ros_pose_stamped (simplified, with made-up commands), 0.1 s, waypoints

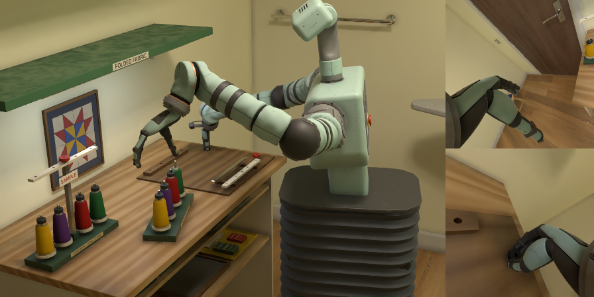R 560 -562 21, 0 0 -100, 32 -95 0, 21, tips 13 21 105, 18 55 105, 3 54 106. L 409 522 394, 0 0 -100, -71 -71 0, 81, tips 13 10 103, 18 -89 104, 3 -90 105. Base. Camera -63 1917 948, 21 -92 -34, -98 -21 -3
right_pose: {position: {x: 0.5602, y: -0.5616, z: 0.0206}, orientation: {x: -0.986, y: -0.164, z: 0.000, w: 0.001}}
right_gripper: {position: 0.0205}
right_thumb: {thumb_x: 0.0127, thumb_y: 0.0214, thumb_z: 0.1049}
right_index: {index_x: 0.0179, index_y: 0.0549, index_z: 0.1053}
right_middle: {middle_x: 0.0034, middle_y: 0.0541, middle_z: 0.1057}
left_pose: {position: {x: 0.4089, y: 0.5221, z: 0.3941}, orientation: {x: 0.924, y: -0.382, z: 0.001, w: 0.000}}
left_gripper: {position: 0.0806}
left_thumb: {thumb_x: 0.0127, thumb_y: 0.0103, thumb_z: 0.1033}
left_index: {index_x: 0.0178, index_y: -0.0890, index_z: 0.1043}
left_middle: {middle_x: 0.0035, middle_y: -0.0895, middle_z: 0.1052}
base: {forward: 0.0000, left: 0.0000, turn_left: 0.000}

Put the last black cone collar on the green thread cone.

right_pose: {position: {x: 0.5605, y: -0.5503, z: 0.0405}, orientation: {x: -0.986, y: -0.168, z: -0.001, w: 0.001}}
right_gripper: {position: 0.0042}
right_thumb: {thumb_x: 0.0136, thumb_y: 0.0329, thumb_z: 0.1025}
right_index: {index_x: 0.0179, index_y: 0.0507, index_z: 0.1044}
right_middle: {middle_x: 0.0037, middle_y: 0.0505, middle_z: 0.1044}
left_pose: {position: {x: 0.4093, y: 0.5215, z: 0.3944}, orientation: {x: 0.924, y: -0.383, z: -0.002, w: 0.002}}
base: {forward: -0.0001, left: 0.0000, turn_left: 0.000}
